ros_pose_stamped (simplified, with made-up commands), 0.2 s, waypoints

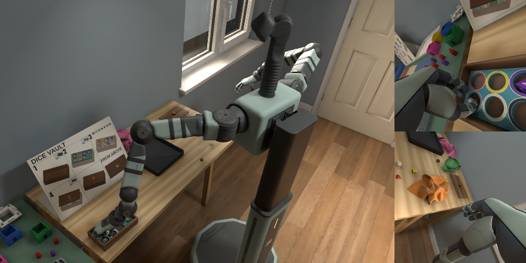R 438 -407 213, 0 2 -100, 73 68 2, 81, tips 13 -10 103, 18 89 104, 3 90 105, -11 90 102. L 218 670 44, 1 1 -100, -50 -86 -1, 21, tips 14 -22 105, 20 -55 106, 5 -55 105, -8 -36 48. Base. Camera -529 970 1194, 55 -57 -62, -67 -73 8
right_pose: {position: {x: 0.4381, y: -0.4068, z: 0.2126}, orientation: {x: -0.398, y: -0.917, z: -0.010, w: 0.002}}
right_gripper: {position: 0.0806}
right_thumb: {thumb_x: 0.0125, thumb_y: -0.0104, thumb_z: 0.1033}
right_index: {index_x: 0.0177, index_y: 0.0890, index_z: 0.1043}
right_middle: {middle_x: 0.0033, middle_y: 0.0896, middle_z: 0.1053}
right_ring: {ring_x: -0.0105, ring_y: 0.0899, ring_z: 0.1022}
left_pose: {position: {x: 0.2184, y: 0.6704, z: 0.0438}, orientation: {x: -0.965, y: 0.260, z: -0.003, w: 0.006}}
left_gripper: {position: 0.0208}
left_thumb: {thumb_x: 0.0138, thumb_y: -0.0217, thumb_z: 0.1050}
left_index: {index_x: 0.0196, index_y: -0.0551, index_z: 0.1060}
left_middle: {middle_x: 0.0055, middle_y: -0.0549, middle_z: 0.1049}
left_ring: {ring_x: -0.0082, ring_y: -0.0357, ring_z: 0.0478}
base: {forward: 0.0000, left: 0.0000, turn_left: 0.000}

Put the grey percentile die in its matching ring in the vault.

right_pose: {position: {x: 0.4382, y: -0.4061, z: 0.2129}, orientation: {x: -0.398, y: -0.917, z: -0.011, w: 0.002}}
left_pose: {position: {x: 0.2186, y: 0.6711, z: 0.0580}, orientation: {x: -0.965, y: 0.260, z: -0.003, w: 0.005}}
left_gripper: {position: 0.0220}
left_thumb: {thumb_x: 0.0136, thumb_y: -0.0218, thumb_z: 0.1050}
left_index: {index_x: 0.0196, index_y: -0.0557, index_z: 0.1060}
left_middle: {middle_x: 0.0055, middle_y: -0.0577, middle_z: 0.1056}
left_ring: {ring_x: -0.0082, ring_y: -0.0358, ring_z: 0.0477}
base: {forward: 0.0000, left: -0.0001, turn_left: 0.000}
